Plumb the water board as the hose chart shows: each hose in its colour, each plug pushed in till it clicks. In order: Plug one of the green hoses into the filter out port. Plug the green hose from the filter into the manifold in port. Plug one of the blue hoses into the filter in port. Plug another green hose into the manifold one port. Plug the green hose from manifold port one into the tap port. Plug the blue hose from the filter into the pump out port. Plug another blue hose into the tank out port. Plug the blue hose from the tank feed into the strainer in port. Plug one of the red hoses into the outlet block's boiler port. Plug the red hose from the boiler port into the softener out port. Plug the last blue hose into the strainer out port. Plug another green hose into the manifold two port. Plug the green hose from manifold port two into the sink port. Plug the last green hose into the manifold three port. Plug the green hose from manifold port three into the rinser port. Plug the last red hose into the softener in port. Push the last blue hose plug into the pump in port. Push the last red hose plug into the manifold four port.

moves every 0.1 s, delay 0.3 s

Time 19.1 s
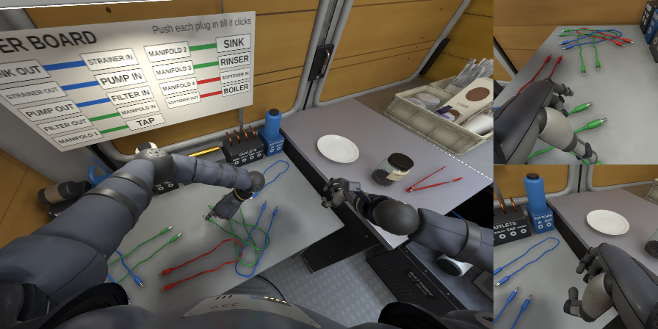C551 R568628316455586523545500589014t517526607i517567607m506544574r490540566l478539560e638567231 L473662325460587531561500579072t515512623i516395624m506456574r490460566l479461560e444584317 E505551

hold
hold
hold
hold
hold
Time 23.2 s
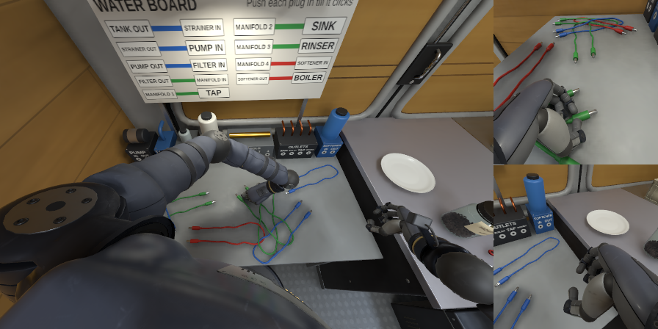C555 R593626289465586536572500569014t517526607i517567607m506544574r490540566l478539560e630565186 L503676336471587541582500557002t518467607i519443608m506457574r490460566l478461559e476590328 E525554

Lt500495498i500504500m500500497r500500497
Lt500499500i500501501m500500497r500500497l500500498
Li500501501m500500497r499499498l500499498
Lt500498500i500502501m500499498l500499499
L500500500i500502500
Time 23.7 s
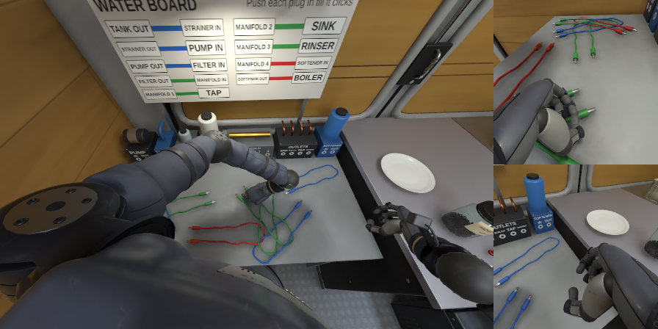C555 R593626289465586536572500569014t517526607i517567607m506544574r490540566l478539560e630566186 L503675336471586541582500557000t518461604i520450605m506457569r491460561l480461555e476590328 E525554

L500489500i500501501r500498500l500499500
L499476501t500496499i500502500m500500501r500499500l500500501e494483511
L496465503500503499500t500495498i500503499l500500501
L491461506500507498500i501504498e484467518
L482469513501514496500t501494498i501505498e480463518
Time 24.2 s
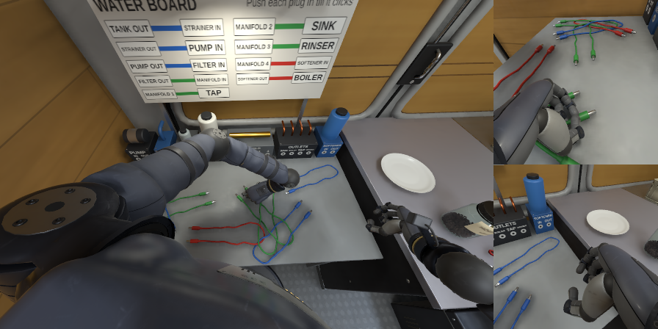C555 R593626289465586536572500569014t517526607i517567607m506544574r490540566l478539560e630565186 L503672336471587541582500557000t518461605i520450606m507456566r490459560l479460554e476589329 E525554

L474481519501521495500t501494497i501506497e471467516
L470492523500525494500t501493497i501507497l500500499e461478512
L471500526499524494500t501492496i501507496m500500499r500499499e456484508
L475508530498520495500t501491495i501508495l501499499e463489504
L481513534498516496500t501490495i501508495m500500499r500499499e472494501
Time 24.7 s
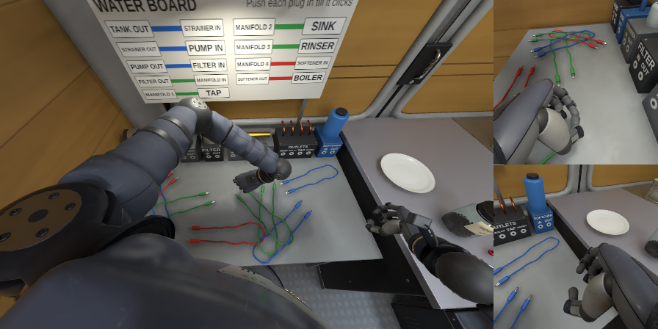C555 R593627289465586536572500569014t517526607i517567607m506544574r490540566l478539560e630566186 L493656344493588548595492529000t517460606i519450607m507456567r490459560l478460554e460570340 E525554

L489514534499510498500t501489494m500500499r500500499l500499499
L495515531499504499500t502489494i501509494m500500499r500500499
L497514526499501500500t502488493m500499498r500500498l500500499
L498511521499501500500i502510493
L499506511t503487492r500499499l500500499
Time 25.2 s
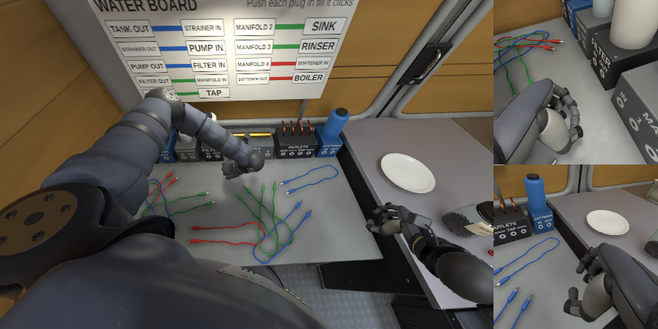C555 R593626289465587536572500569014t517526607i517567607m506544574r490540566l478539560e630565186 L485662360510589545599486504000t517460606i520450607m507456566r490458558l478459553e447567341 E525554

Li503511492m500500499r500499499
hold
Lm500500499
hold
Lt502493495i501505495m500500502r500501501l501500501
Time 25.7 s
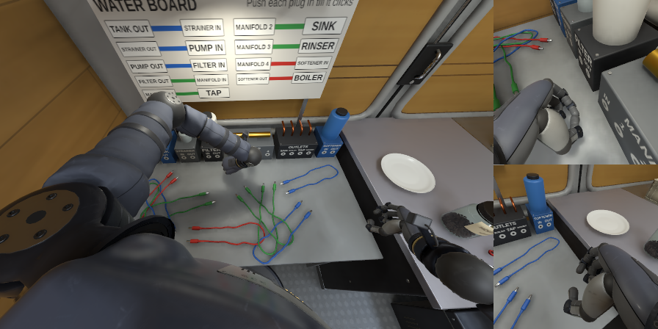C555 R593627289465587536572500569014t517526607i517567607m506544574r490540566l478539560e630566186 L484666367511589543599486503000t516460606i519450607m507455563r490457556l478459552e448569340 E525554

Lt501503500i499493499m500502504r499500504l501501504
Lt501511500i498485500m500501509r500502505l500501505
Lt500512501m500501505r500502507l500501503
Li499491501l500500502
Lm499500504r500501503l500500502
Lr500500502
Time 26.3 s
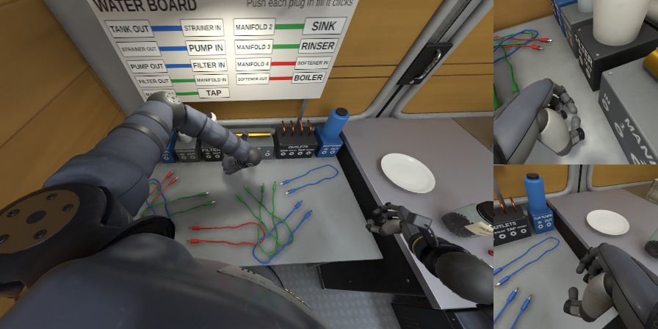C555 R593627289465587536572500569014t517526607i517567607m506544574r490540566l478539560e630566186 L484666367511589544599486503003t517466606i518440607m507457570r490459561l478460556e447569340 E525554

hold
Ll501500501
L500498499
L499489493
L500479485500498500500l500501501
L507476473501493501500
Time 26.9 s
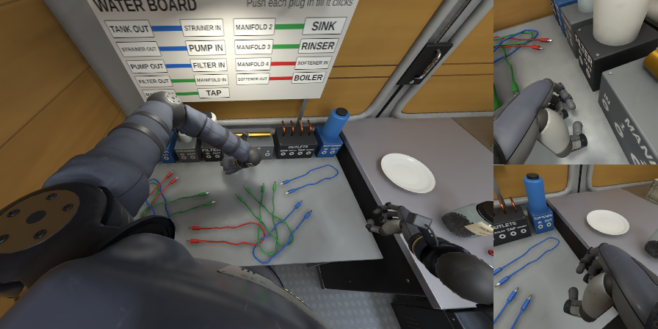C555 R593627289465587536572500569014t517526607i517567607m506544574r490540566l478539560e630566186 L484666367511589544599486503011t517472606i518434607m506457574r490460566l478460558e447569340 E525554

L516479463501487503500t500502500i499499500
L528489457501480505500
L536500454501474507500i500499500
L540506454501472508500e556527487
L539507457501474507500
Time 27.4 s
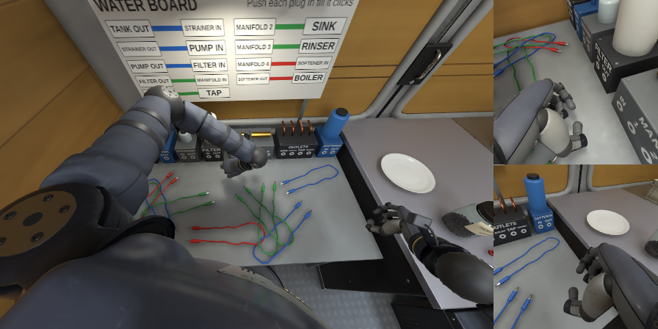C555 R593626289466587536572500569014t517526607i517567607m506544574r490540566l478539560e630566186 L487657356505589545598488514012t517472606i518434607m506457574r490460566l478461559e449566341 E525554

L530506466500479505500
L520504476499485503500
L510502488500492501500
L502501497500498500500
hold
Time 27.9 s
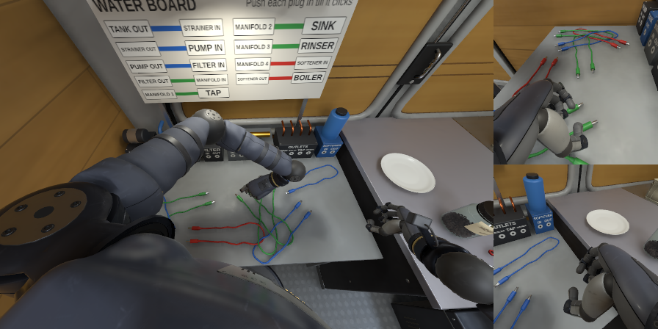C555 R593627289465586536572500569014t517526607i517567607m506544574r490540566l478539560e630566186 L506658331471587540581499559014t517474606i518433607m506457574r490460566l478461559e476580333 E525554

L500500500
hold
L500500500
L497505503
L493514508500501500500
L490521512
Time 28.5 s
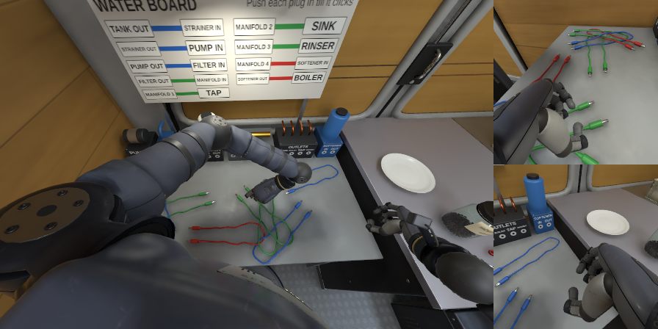C555 R593626289465586536572500569014t517526607i517567607m506544574r490540566l478539560e630566186 L508659329469587539578500563014t517474606i518433607m506457574r490460566l478461559e478581332 E525554

L489525513500501500500
L492525510
L496521505
L498517502
L499515500
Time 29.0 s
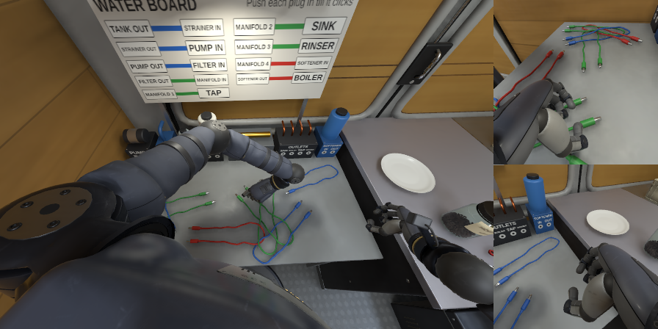C555 R593626289465587536572500569014t517526607i517567607m506544574r490540566l478539560e630565186 L504667334469587539579500562014t517474606i518433607m506457574r490460566l478461559e476585331 E525554

L500511500
L500505500
L500501500
Lt500496500i500504500
Lt500495500i500505500
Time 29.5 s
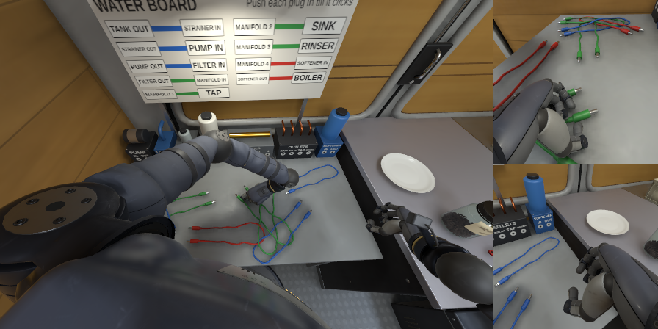C555 R593627289465587536572500569014t517526607i517567607m506544574r490540566l478539560e630566186 L503677335469587539579500561014t517474606i518433607m506457574r490460566l478461559e478590328 E525554

Li500505500
Li500505500
Lt500499500i500505500
Lt500498500i500505500
Lt501497500i501505500
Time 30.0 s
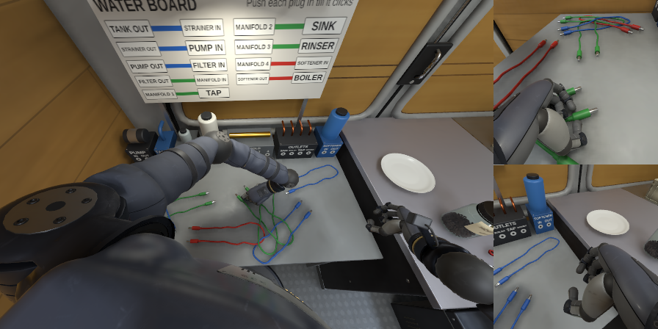C555 R593626289465586536572500569014t517526607i517567607m506544574r490540566l478539560e630566186 L503677335469587539579500561007t517469606i518437608m506457574r490460566l478461559e478590328 E525554

Lt501497500i501505500
Lt500500499i500502498
Lt500496497i501505496m500500498r500500498l501500499
Lt501492496i502508495m501500497r500500497l501500497
Lt501491495i502509495m501500497r500500497
